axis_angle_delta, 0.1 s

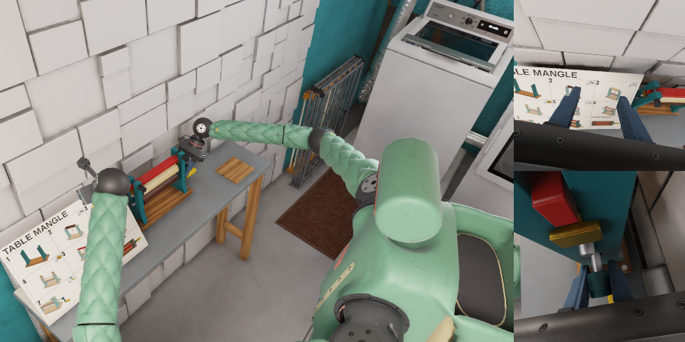R 840 -522 877, 18 55 -82, 95 -30 0, 25. L 904 -38 1175, 63 -33 -70, -46 -89 0, 53. Base. Camera 270 654 2090, 16 -73 -67, -94 -31 11

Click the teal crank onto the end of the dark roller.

right position: 0.0 0.1 0.0; rotation: 0.38 -0.21 0.90 0.1; gripper: 4.2
left position: 0.0 0.0 0.0
